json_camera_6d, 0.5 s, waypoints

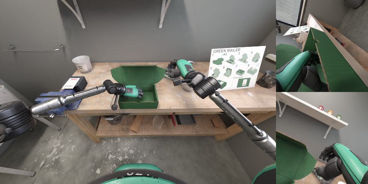R 179 -116 511, -25 2 97, 3 -100 3, 29, tips 16 26 124, 21 68 125, 4 70 125, -12 72 122, -27 74 109. L -32 36 643, 2 26 96, -100 4 1, 76, tips 15 -1 124, 21 -93 126, 4 -92 125, -13 -92 122, -28 -94 107. Base. Head 0 43. Camera 503, 0 -70 -71
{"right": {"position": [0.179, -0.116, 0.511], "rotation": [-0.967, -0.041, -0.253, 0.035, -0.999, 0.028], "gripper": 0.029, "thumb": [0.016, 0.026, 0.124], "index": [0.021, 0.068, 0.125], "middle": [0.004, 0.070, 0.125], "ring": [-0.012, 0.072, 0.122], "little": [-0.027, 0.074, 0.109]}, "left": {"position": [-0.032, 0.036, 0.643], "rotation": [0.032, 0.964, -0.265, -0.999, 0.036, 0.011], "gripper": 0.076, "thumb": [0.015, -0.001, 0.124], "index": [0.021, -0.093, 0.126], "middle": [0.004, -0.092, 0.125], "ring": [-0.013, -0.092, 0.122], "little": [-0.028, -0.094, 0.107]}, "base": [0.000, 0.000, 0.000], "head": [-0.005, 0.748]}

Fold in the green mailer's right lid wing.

{"right": {"position": [0.202, -0.108, 0.534], "rotation": [-0.885, -0.153, -0.440, -0.008, -0.939, 0.344], "gripper": 0.034, "thumb": [0.015, 0.023, 0.125], "index": [0.021, 0.071, 0.126], "middle": [0.004, 0.071, 0.126], "ring": [-0.012, 0.073, 0.122], "little": [-0.027, 0.074, 0.109]}, "left": {"position": [-0.035, 0.050, 0.656], "rotation": [0.021, 0.958, -0.285, -1.000, 0.020, -0.005], "gripper": 0.061, "thumb": [0.024, -0.011, 0.125], "index": [0.025, -0.082, 0.127], "middle": [0.004, -0.092, 0.125], "ring": [-0.013, -0.093, 0.122], "little": [-0.028, -0.094, 0.108]}, "base": [0.000, 0.000, 0.000], "head": [-0.005, 0.748]}
